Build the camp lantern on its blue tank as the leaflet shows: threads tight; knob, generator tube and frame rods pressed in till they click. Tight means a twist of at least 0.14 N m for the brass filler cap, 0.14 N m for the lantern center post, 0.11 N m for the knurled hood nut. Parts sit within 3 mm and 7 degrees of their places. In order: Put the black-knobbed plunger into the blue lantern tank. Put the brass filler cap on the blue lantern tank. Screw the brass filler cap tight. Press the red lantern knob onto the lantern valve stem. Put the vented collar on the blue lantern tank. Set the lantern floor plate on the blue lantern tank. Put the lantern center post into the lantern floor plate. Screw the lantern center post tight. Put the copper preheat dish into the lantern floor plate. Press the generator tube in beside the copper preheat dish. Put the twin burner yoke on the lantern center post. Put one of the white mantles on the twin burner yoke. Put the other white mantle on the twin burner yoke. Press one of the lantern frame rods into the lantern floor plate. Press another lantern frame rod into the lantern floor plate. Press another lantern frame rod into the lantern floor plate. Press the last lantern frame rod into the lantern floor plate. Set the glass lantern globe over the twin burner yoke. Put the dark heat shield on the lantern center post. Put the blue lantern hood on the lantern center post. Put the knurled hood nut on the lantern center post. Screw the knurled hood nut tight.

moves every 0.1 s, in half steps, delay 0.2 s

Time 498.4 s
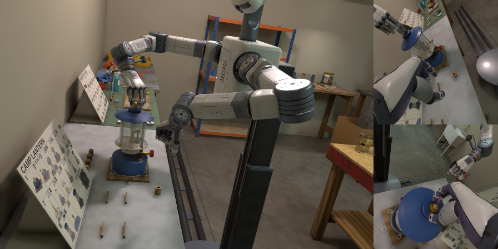C520 R460604576500600500584500445029t515525624i524569625m506569625r490541565l478539559e468548661 L502621513500600500540500408027t515482625i515424625m506457574r490460566l479461560e576548451

R499498502502408501500
R499500502502434501500
R499502502501466503500
Re500490487
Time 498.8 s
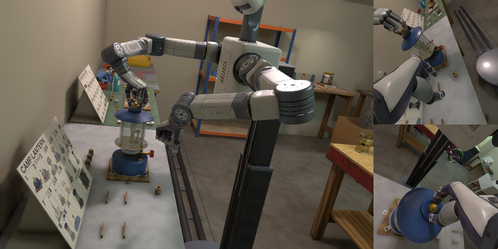C520 R460603576501600499600499507029t515525624i524569625m506569625r490541565l478539559e467549644 L502621513500600500540500408027t515482625i515424625m506457574r490460566l479461560e576548451

hold
hold
Rt500505500i500496500m500495500
hold
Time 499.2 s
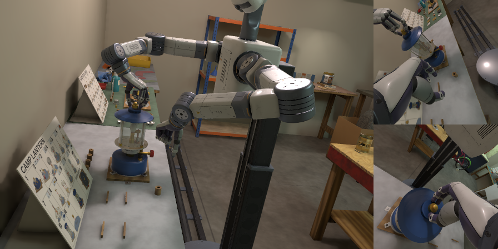C520 R460604576500600499599500512029t515525624i524569625m506569625r490541565l478539559e467547643 L502621513500600500540500408027t515482625i515424625m506457574r490460566l479461560e576547451

Rt500505500i500496500m500495500
Rt500500499i500496500m500495500
Rt500499500i500496501m500495500
R500498500i500496501m500500499
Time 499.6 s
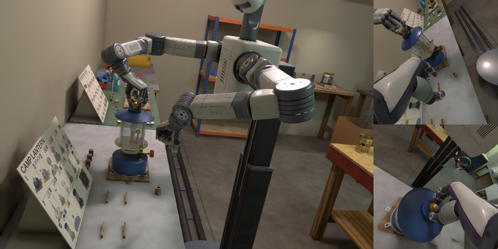C520 R460604576500600499599500512021t515528625i524564625m506564626r490541565l478539559e467547643 L502621513500600500540500408027t515482625i515424625m506457574r490460566l479461560e576547451

Ri500495500m500501499
Rt500504499i499497499m500497499
Rt501510498i499495498m500493499r500500499l501501498
Rt501512497i499494497m499492498r500500497
R498502499500510500500t501512497i499493497l501501497
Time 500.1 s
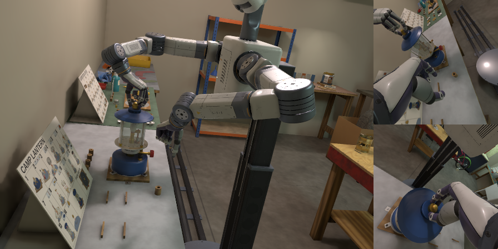C520 R460603576500600499599500512020t515527624i524562626m507563625r490541565l478539559e467547643 L502621513500600500540500408027t515482625i515424625m506457574r490460566l479461560e576547451

R498502499500536500500r500500497
R500500500500564500500r500500497l500500498
R500500500500590500500l500500498e502498581
R500500500500606500500r500500497l500500498
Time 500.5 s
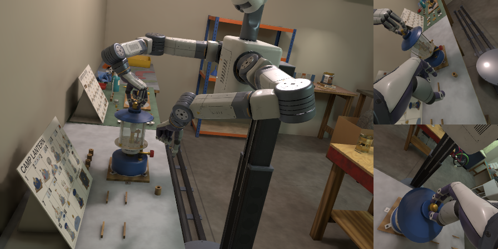C520 R460604576499600500600501495017t515529624i524561625m506561625r490541562l479540556e467548649 L502621513500600500540500408027t515482625i515424625m506457574r490460566l479461560e576547451

R500500500500614500500t501512497i498493498m500494497l500501498e515488606
R500500500498614499500t501513496i498492498m500493497r500501497l500501498
R500500500498610499500t502515496m500492497l500501498e524462586
R498500499497604501500t502516495i498491497r500501498l500501498e523432563
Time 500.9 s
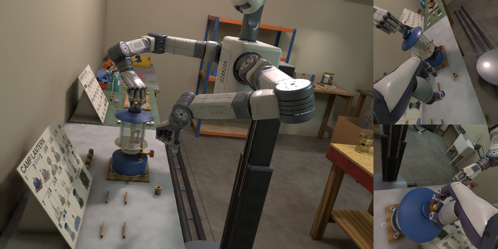C520 R460604576499600501569501427017t514529624i524561625m506561625r490541559l478541554e469546668 L502621513500600500540500408027t515482625i515424625m506457574r490460566l479461560e576548451

R498500499497588501500r500501498
R500500500500572500500m500492496e515424511
R498500499500564500500
R500500500500560500500e511436487
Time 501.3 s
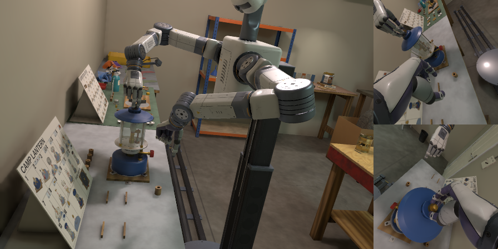C520 R460604576500600500507500400016t514529624i524561625m506560625r490542557l478542551e473532677 L502621513500600500540500408027t515482625i515424625m506457574r490460566l479461560e576548451

R502500501500560500500t502514496i499493498m500493497r500501499e504476493
R500500500500560500500t502516495i499492497m500492496e496520505
R500500500500560500500e490550505
R500500500500570500500
